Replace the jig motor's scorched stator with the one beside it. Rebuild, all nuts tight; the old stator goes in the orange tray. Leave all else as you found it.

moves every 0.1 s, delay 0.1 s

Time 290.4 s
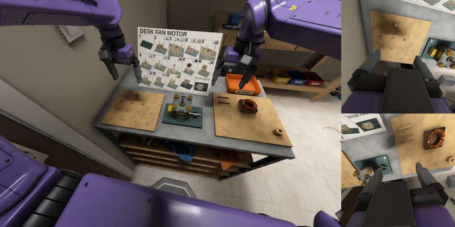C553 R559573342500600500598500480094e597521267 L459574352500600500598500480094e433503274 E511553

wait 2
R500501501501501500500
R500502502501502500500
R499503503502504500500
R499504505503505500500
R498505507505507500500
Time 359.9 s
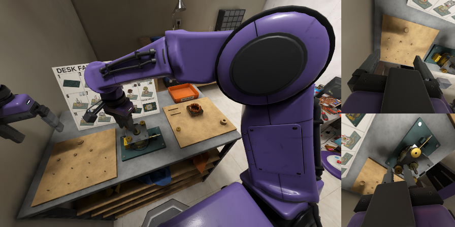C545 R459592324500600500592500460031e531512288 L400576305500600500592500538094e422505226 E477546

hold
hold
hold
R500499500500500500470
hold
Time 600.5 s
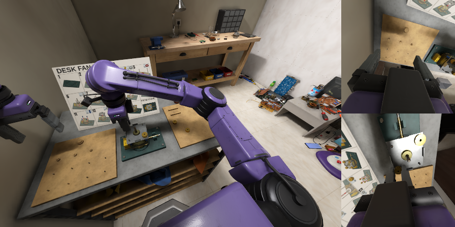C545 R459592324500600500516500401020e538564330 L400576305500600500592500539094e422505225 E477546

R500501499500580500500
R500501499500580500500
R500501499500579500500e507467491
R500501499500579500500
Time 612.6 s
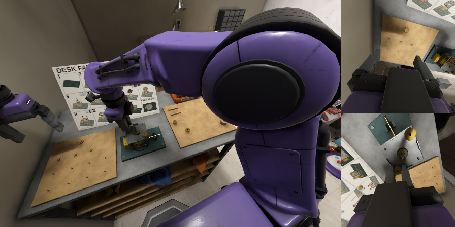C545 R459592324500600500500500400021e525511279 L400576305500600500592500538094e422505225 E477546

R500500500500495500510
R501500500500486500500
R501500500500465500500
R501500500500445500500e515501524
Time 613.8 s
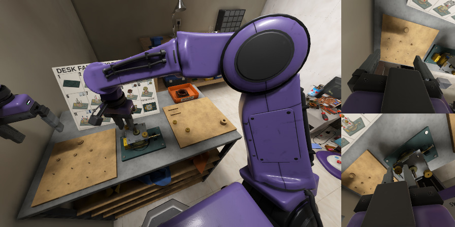C545 R459592323500600500600500501031e536516298 L400576305500600500592500538094e422505225 E477546

R500500501499420500500e512524533
R500500500499420500500
R500500500500419500500e510527530
R500500500500419500500
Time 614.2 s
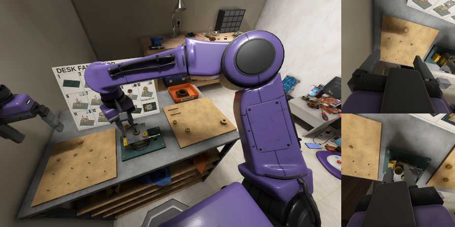C545 R459592324500600500572500570031e540523309 L400576305500600500592500538094e422505225 E477546

R500500500500419500500e507530527
R500500500500420500500
R500500501500420500500e504532523
R500500500500420500500
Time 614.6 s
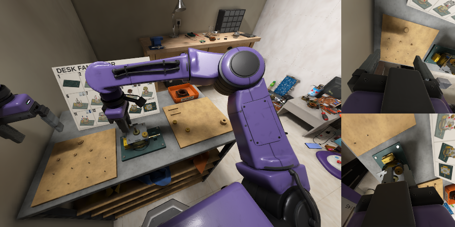C545 R459592323500600500481500598031e542532318 L400576305500600500592500538094e422505225 E477546

R500500500500420500500e501533519
R500500500500420500500
R500500501500420500500e498534516
R500500501500420500500
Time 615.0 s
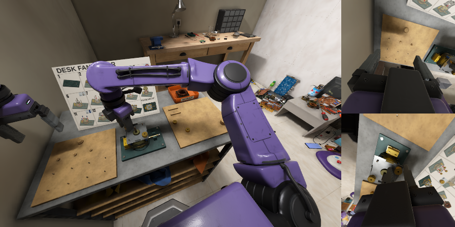C545 R459592323500600500412500548031e542541324 L400576305500600500592500538094e422505225 E477546

R500500500500419500500e495535512
R500500500500419500500
R500500499500419500500e492534508
R500500500500420500500
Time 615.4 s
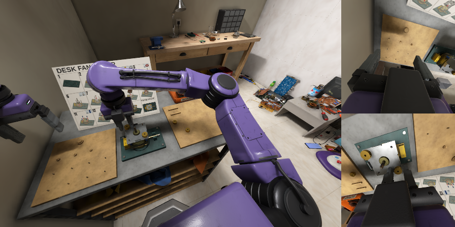C545 R459592323500600500407500463031e541552328 L400576305500600500592500538094e422505225 E477546

R500500500500420500500e491535505
R500500501500420500500
R500501500500420500500e495521502
R500501500500420500500
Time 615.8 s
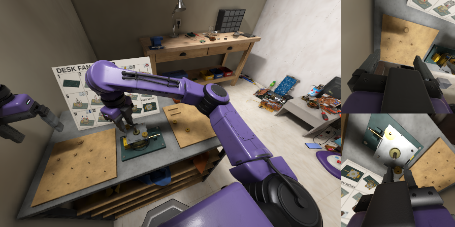C545 R459592323500600500469500405031e538562329 L400576305500600500592500538094e422505225 E477546

R500500500500419500500
R501500500500419500500
R500500500500419500500
R500500500500424500500
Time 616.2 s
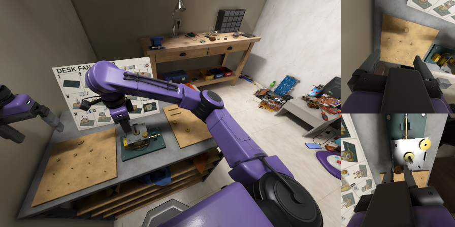C545 R459592324500600500544500410031e536569330 L400576305500600500592500538094e422505226 E477546

R500500500500444500500
R500500500
R500500500500486499500
hold
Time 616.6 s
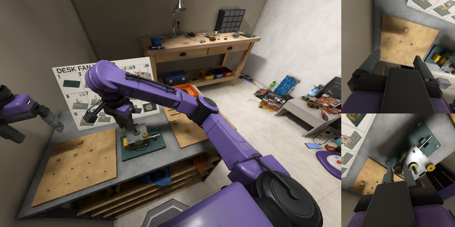C545 R459592324500600500595500468031e534574329 L400576305500600500592500538094e422505225 E477546

hold
R500500500500500500500
R500500500500501500469
hold
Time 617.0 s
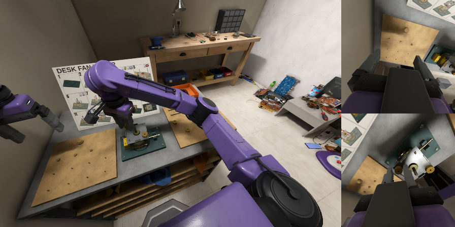C545 R459592324500600500596500472031e534574329 L400576305500600500592500538094e422505225 E477546

hold
R500500500500500500500
R500500500500504500500
R500500500500524500500
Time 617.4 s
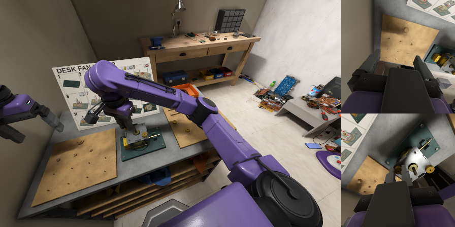C545 R459592324500600500596500471021e534575329 L400576305500600500592500538094e422505226 E477546

R500500500500549500500e506487502
R500500500500568500500
R500500500500577500500
R500500500500580500500e511469501
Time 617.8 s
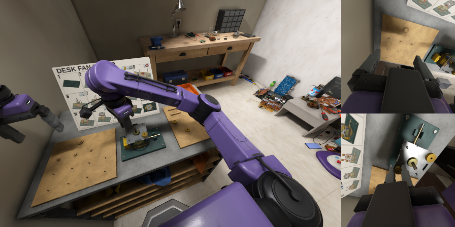C545 R459592324500600500570500429021e535571329 L400576305500600500592500538094e422505225 E477546

R500500500500581499500
R500500500500581499500e509466497
R500500500500582500500
R500500500500582500500e509466494
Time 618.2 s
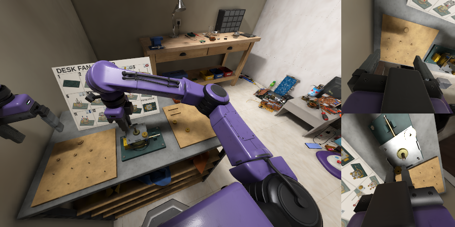C545 R459592324500600500490500401021e539561329 L400576305500600500592500538094e422505225 E477546

R500500500500582500500
R500500500500582500500e506467491
R500500500500582500500
R500500500500582499500e503468487
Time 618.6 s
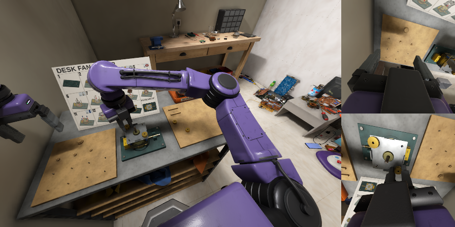C545 R459592324500600500416500446021e542550327 L400576305500600500592500539094e422505225 E477546

R500500500500581499500
R500500499500581499500e500468484
R500500499500581499500
R500500499500582499500e498469480
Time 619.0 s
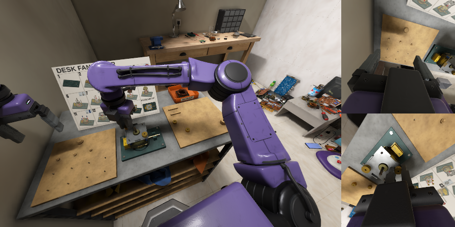C545 R459592324500600500405500531021e543540323 L400576305500600500592500539094e422505225 E477546

R500500500500582500500
R500500500500582500500e495470476
R499500500500582500500
R499500500500582500500e492472473
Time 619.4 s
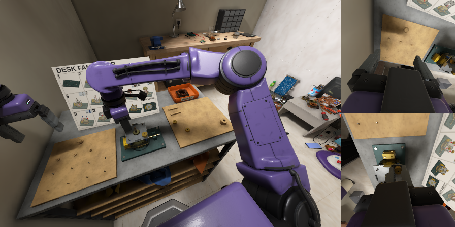C545 R459592324500600500464500593021e542530316 L400576305500600500592500539094e422505225 E477546

R499500500500582499500
R499500500500582499500e489476470
R500500500500581500500
R500500500501581500500
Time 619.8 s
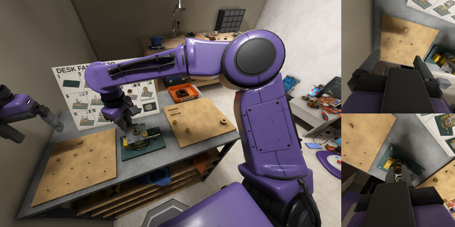C545 R459592324500600500540500591021e539521307 L400576305500600500592500538094e422505225 E477546

R500500500501581500500e485481465
R500500500501582500500
R500500500500582499500
R500500500500582499500e482489466
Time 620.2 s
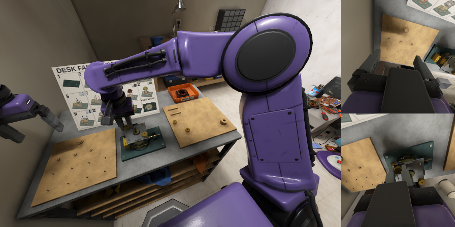C545 R459592324500600500599500516021e535515297 L400576305500600500592500538094e422505225 E477546

R500500500500582499500e486493475
R500500500501582499500e490496483
R500500500501582499500
R500500500500581500500e486498477
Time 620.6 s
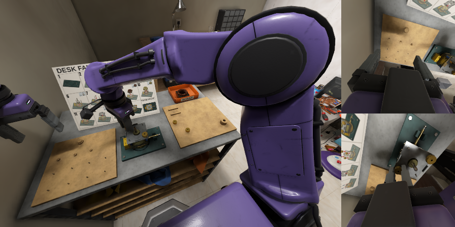C545 R459592324500600500574500433021e530512288 L400576305500600500592500538094e422505225 E477546

R500500500500577500500
R500500500500557500500
hold
hold
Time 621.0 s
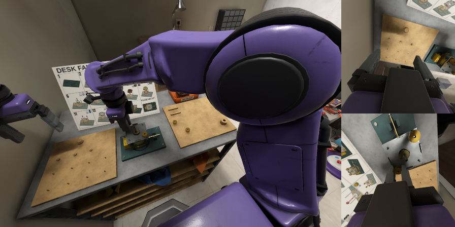C545 R459592324500600499507500400021e526511280 L400576305500600500592500539094e422505225 E477546

hold
hold
hold
R500499500500495500511
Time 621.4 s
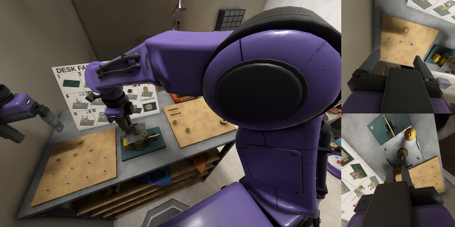C545 R459592324500600500500500400021e525511279 L400576305500600500592500538094e422505225 E477546

R500499500500487500500
R500500500500467500500
R500500500501447500500e514501523
R500500500500432500500
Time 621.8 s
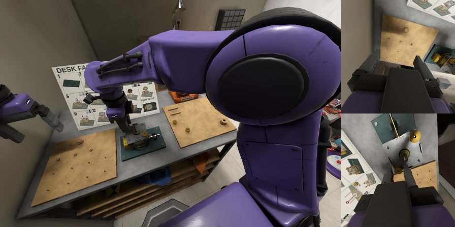C545 R459592324500600500520500402032e526511280 L400576305500600500592500538094e422505225 E477546

R500500500500425500500
R500500500500423500500e519508535
R500500500500422500500
R500500500500422500500
